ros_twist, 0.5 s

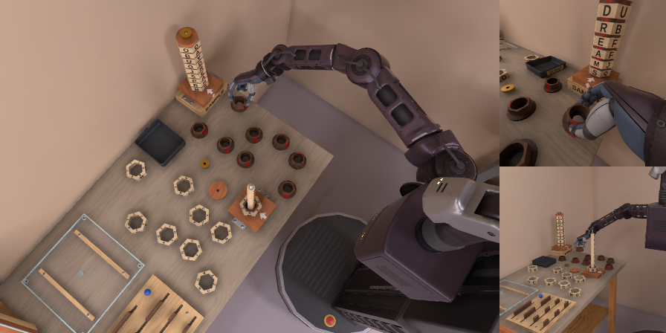R 640 -149 54, -15 55 -82, 96 27 0, 35, tips 13 16 104, 20 64 105, 6 64 105, -8 34 51, -18 33 46. Base. Camera 265 278 1083, 20 -25 -95, -79 -61 0

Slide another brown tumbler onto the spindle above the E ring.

twist: {linear: {x: -0.039, y: 0.004, z: 0.059}, angular: {x: 0.00, y: 0.00, z: 0.00}}
gripper: {position: 0.020}
thumb: {thumb_x: 0.000, thumb_y: 0.000, thumb_z: 0.000}
index: {index_x: 0.000, index_y: 0.000, index_z: 0.000}
middle: {middle_x: 0.000, middle_y: 0.000, middle_z: 0.000}
ring: {ring_x: 0.000, ring_y: 0.002, ring_z: -0.007}
little: {little_x: -0.001, little_y: 0.004, little_z: -0.006}
cmd_vel: {linear: {x: 0.000, y: 0.000}, angular: {z: 0.000}}
